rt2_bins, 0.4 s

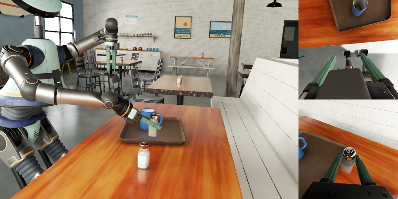R 711 -239 104, 76 42 -49, 48 -88 0, 44. L 398 105 300, 0 0 -100, 0 -100 0, 80. Camera 882 -1326 439, -18 96 -20, 98 19 3

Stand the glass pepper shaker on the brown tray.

0 113 204 128 127 128 153 134 128 128 128 128 128 128 0
